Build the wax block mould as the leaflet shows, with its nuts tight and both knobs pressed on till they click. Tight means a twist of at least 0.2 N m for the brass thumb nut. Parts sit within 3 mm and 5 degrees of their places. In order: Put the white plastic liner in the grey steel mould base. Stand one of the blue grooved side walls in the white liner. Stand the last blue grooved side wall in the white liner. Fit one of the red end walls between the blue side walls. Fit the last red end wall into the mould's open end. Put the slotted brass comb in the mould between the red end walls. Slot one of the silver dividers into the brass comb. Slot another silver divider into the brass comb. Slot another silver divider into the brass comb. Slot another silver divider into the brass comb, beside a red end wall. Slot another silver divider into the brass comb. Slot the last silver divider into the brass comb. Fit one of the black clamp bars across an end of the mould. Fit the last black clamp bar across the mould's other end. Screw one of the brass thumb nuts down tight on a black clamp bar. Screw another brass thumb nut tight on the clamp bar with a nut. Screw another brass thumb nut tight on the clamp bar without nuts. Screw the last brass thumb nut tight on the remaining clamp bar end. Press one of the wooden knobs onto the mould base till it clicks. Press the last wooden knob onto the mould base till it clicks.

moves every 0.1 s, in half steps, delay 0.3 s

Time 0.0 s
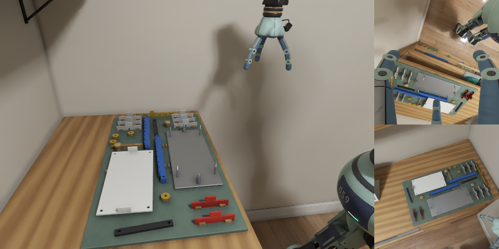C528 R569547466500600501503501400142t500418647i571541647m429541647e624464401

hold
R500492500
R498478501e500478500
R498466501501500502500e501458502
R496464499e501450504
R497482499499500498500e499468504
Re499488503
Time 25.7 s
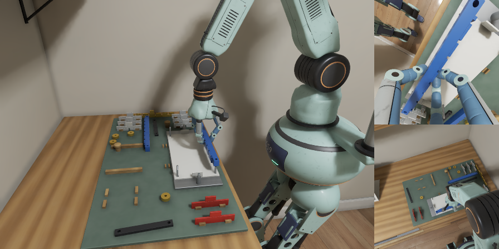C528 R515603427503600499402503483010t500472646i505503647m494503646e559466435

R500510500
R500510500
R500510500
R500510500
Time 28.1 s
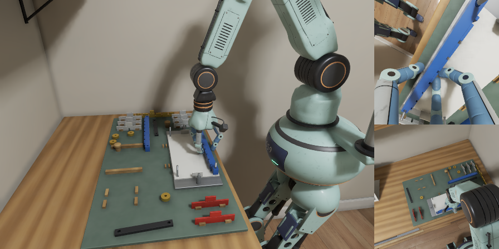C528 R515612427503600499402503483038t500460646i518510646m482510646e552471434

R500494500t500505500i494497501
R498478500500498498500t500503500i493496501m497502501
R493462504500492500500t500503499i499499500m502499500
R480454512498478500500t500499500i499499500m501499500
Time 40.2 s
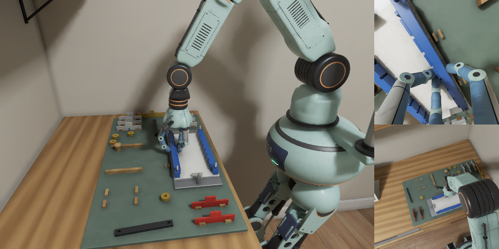C528 R494610425497600496437501578016t500490646i526514647m493503646e545477434

Ri496498500
Ri493496500
Ri492495500
hold
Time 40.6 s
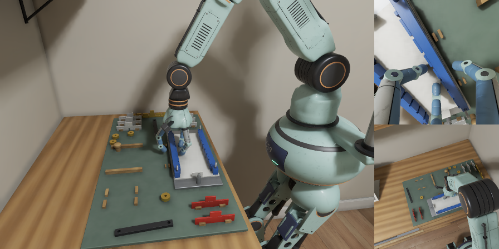C528 R494610425497600496437501578051t500470646i536521647m474514646e545477434

hold
hold
R500494500
R500478498500498500500
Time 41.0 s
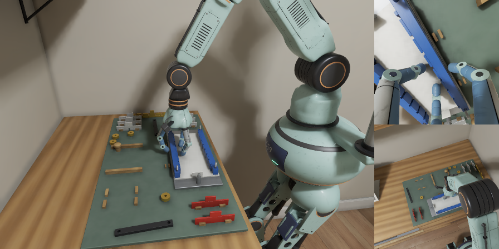C528 R494610425497600496437501578047t500469647i528516647m473515647e545477434

R502464491500490500500t500508500i493496500m508496500
R510458480502474502500t500512500i490494500m511494500
R515462464502454502500t500512500i489494500m511494500
R522474447502432502500t500503499i495497498m505497498
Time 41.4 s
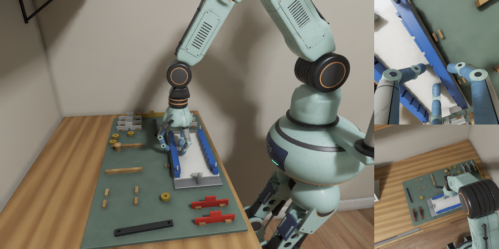C528 R494607425497600496436501577046t500469647i527515647m473515647e548474434

R526486434502414502500t500501500i498499500m502499499
R528494427502408502500t500504499i496498498m505497498
R529498423502404502500t500510496i489494495m511494495
R531500422502402500500t500500501i500500501m499500501
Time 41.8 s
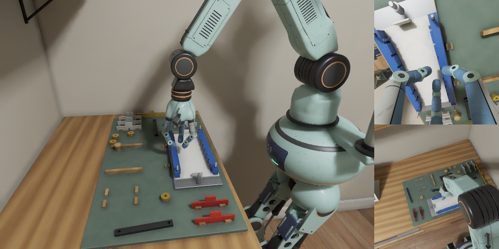C528 R497601418497600497415499552022t500481646i517510646m484509647e553471431

R531500422502402500500t500501500i499499500m501500500
R532500424502402502500t500496502i505503503m495503503
R530500425502402500500
R530500425502402500500
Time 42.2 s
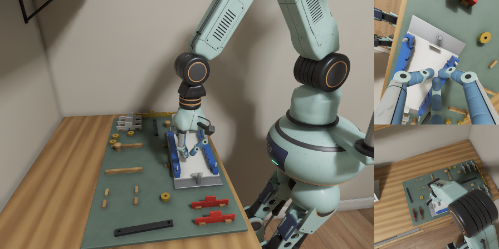C528 R504600399498600498404498473012t500485645i512507645m489506645e556470422

R529500423500402500500
R530502427500406500500
R527504433502414500500
R524508444502428500500
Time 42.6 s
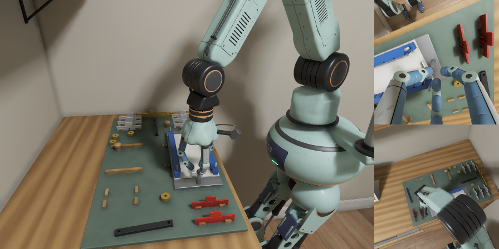C528 R511600382498600499449498414018t500483646i515509646m486508646e559471414

R516512460500448500500
R510514478498472498500
R502512491498490498500
hold
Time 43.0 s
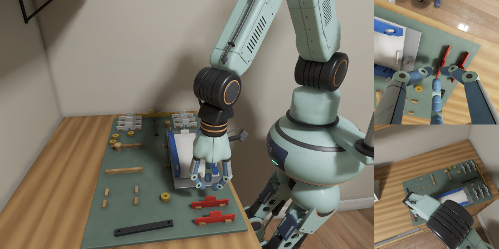C528 R516601369498600500501500400018t500482646i515509647m485508647e560473408

hold
hold
R500512502
R500524502502500498500
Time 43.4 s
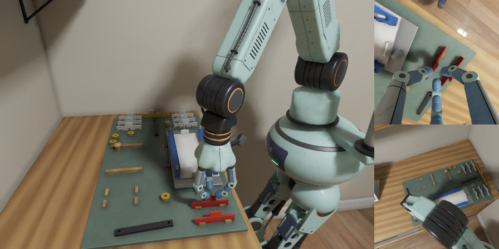C528 R517603366499600499515500401018t500482646i515509647m485508647e559475406

R500528502
R500526500
R500518500
R500508500
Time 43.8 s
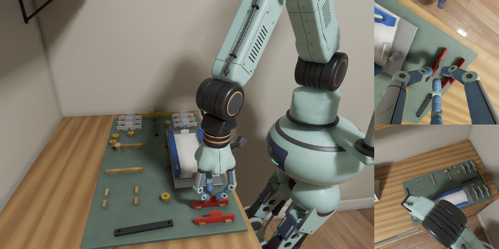C528 R517606366500600500515500401018t500482646i515509647m485508647e557477404

hold
R500502500
Rt500504500i496498500m504498500
R500500500
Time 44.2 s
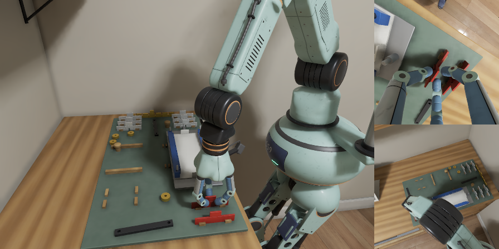C528 R517610366500600500515500401018t500482646i515509647m485508647e556478404

Rt500504500i496497500m504497500
Rt500504500i496497500m505497500
Rt500504500i496497500
Rt500501500i495497500m505497500
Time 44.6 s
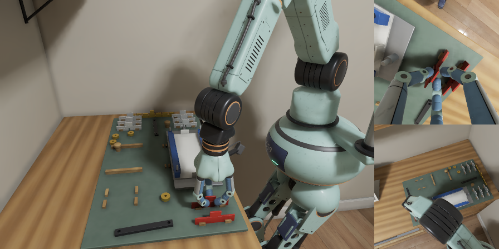C528 R517610366500600500515500401012t500486646i512507647m488507647e556478403

Rt500499500i499500500m505496500
Rt500506497i494496496m507496496
Rt500515493i484490489m516490488
Rt500522487i476486480m523486479
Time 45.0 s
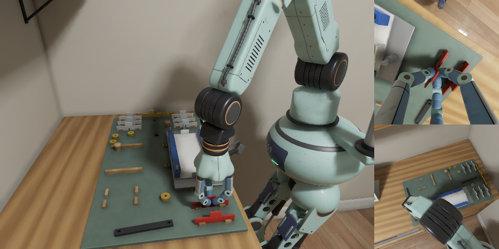C528 R517610366500600500515500401005t500487647i509505647m492505648e556478403

R500498500t500522486i475485479m524485478
R500484500t500522487m524485479
R500466500
R500452502
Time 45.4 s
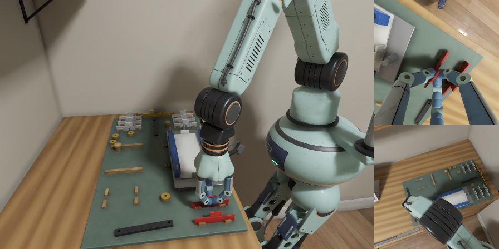C528 R517610366500600500515500401000t500490646i506504645m495504646e556478404

R499448506
R494452522500500502500
R488460543499500504500
R482476571499500504500
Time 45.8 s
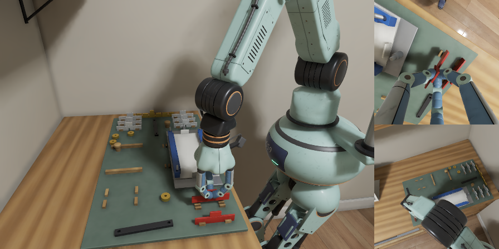C528 R517603367500600500515500401000t500490646i506504645m496504646e559475406

R478492592499500504500
R477500598499502506500
R476502595501502506500
R482512575501500506500
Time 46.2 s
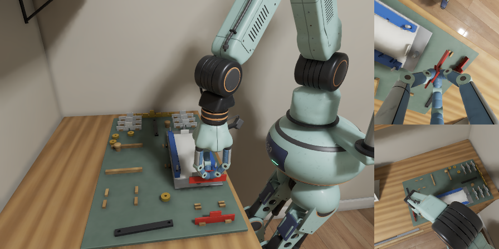C528 R515595376497600499515499401000t500490646i506504645m496504646e563469414

R488524551
R493524526
R497518507
R500508500
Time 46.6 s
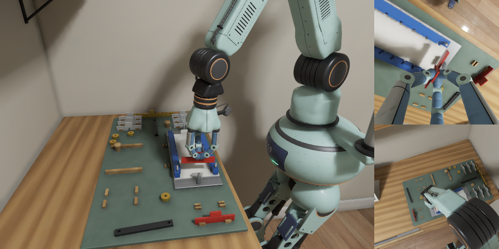C528 R510596396493600498514499401000t500490646i506504645m496504646e563466423

R502502500
hold
hold
hold
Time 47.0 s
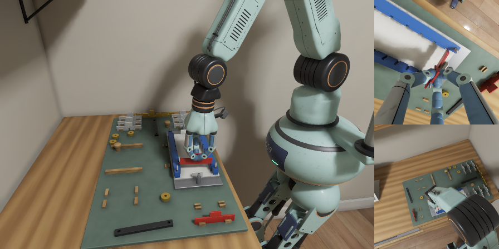C528 R509600399493600499514500401000t500490646i506504645m496504646e560467423

R499504496504502501500
R497506495508504500500
R497508496508502500500
R498506498
